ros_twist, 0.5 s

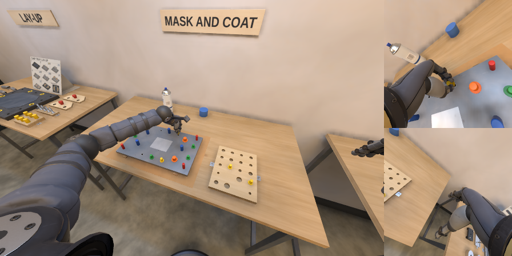R 460 -370 278, 0 0 -100, 100 0 0, 96, tips 15 -12 123, 21 106 124, 4 106 125, -13 107 122, -28 104 102. L 662 286 57, 1 -1 -100, -100 -7 -1, 4, tips 16 -37 124, 24 -54 125, 7 -58 125, -11 -43 56, -22 -41 51. Base. Head 18 41. Camera 130 26 594, 72 23 -66, 31 -95 0

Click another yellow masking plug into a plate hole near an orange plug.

right_twist: {linear: {x: 0.000, y: 0.000, z: 0.000}, angular: {x: 0.00, y: 0.00, z: 0.00}}
right_gripper: {position: 0.096}
right_thumb: {thumb_x: 0.000, thumb_y: 0.000, thumb_z: 0.000}
right_index: {index_x: 0.000, index_y: 0.000, index_z: 0.000}
right_middle: {middle_x: 0.000, middle_y: 0.000, middle_z: 0.000}
right_ring: {ring_x: 0.000, ring_y: 0.000, ring_z: 0.000}
right_little: {little_x: 0.000, little_y: 0.000, little_z: 0.000}
left_twist: {linear: {x: 0.000, y: 0.001, z: -0.022}, angular: {x: 0.00, y: 0.00, z: 0.00}}
left_gripper: {position: 0.000}
left_thumb: {thumb_x: 0.000, thumb_y: 0.000, thumb_z: 0.000}
left_index: {index_x: 0.000, index_y: 0.000, index_z: 0.000}
left_middle: {middle_x: 0.000, middle_y: 0.000, middle_z: 0.000}
left_ring: {ring_x: 0.000, ring_y: 0.000, ring_z: 0.000}
left_little: {little_x: 0.000, little_y: 0.000, little_z: 0.000}
cmd_vel: {linear: {x: 0.000, y: 0.000}, angular: {z: 0.000}}
head: {pan: 0.00, tilt: 0.00}
